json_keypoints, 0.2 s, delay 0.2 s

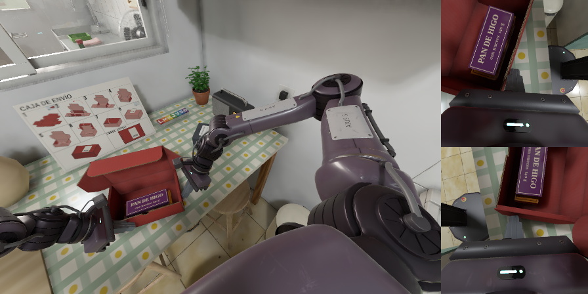R 430 -102 51, 0 54 -84, 100 0 0, 0. L 427 92 48, -1 -53 -85, -100 0 1, 0. Base. Camera 122 -45 592, 58 -39 -72, -56 -83 0
{"right": {"points": [429.6, -167.1, 152.1, 420.0, -102.3, 51.1, 440.0, -102.3, 51.2]}, "left": {"points": [427.8, 155.4, 150.2, 416.6, 92.1, 48.3, 436.6, 92.1, 48.1]}, "base": [0.0, 0.0, 0.000]}

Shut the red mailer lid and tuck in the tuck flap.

{"right": {"points": [439.6, -168.9, 153.0, 430.0, -104.2, 51.9, 450.0, -104.2, 52.0]}, "left": {"points": [438.7, 157.6, 151.8, 427.8, 94.4, 49.9, 448.0, 94.4, 49.8]}, "base": [0.1, 0.1, 0.000]}
